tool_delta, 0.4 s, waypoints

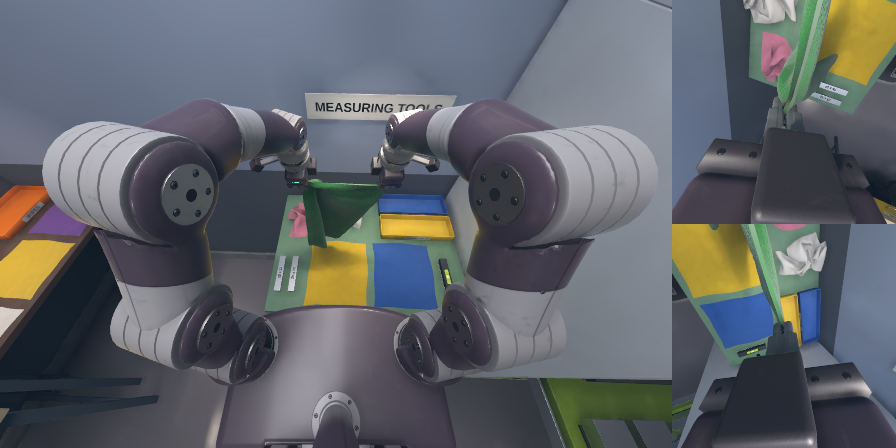R 131 461 445, 0 95 31, 0 -31 95, 3. L -92 462 447, 1 95 32, 0 32 -95, 8. Base. Head 0 56. Camera 1685, 0 83 56, 100 0 0

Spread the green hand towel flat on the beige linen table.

R500501498500500500497 L500499498500500500497 B500500500
